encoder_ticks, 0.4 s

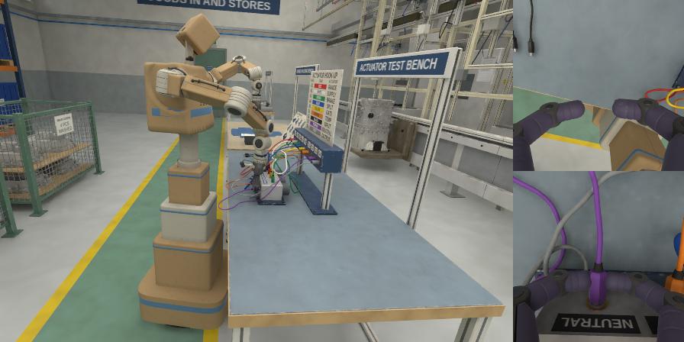R joints 83 10 -123 74 -59 7 55, 380 -181 38, -10 -3 -99, -20 98 -1, 9, tips 0 -13 129, 0 12 129. L joints 133 54 -132 126 -72 16 -84, 309 357 266, 0 0 -100, 50 -87 0, 24, tips 0 21 129, 0 -20 131. Torso joints 595. Base. Camera 500 -1414 550, -9 94 -32, 99 11 5
2990,2161,650,2887,1378,2123,2668,9,0,-13,129,0,12,129,3561,2661,550,3487,1233,2227,1097,24,0,21,129,0,-20,131,595,0,0,2048

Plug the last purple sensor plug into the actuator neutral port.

2990,2149,648,2853,1379,2138,2654,0,0,1,120,0,-8,117,3559,2659,550,3484,1234,2228,1095,24,0,21,130,0,-20,131,595,0,0,2048
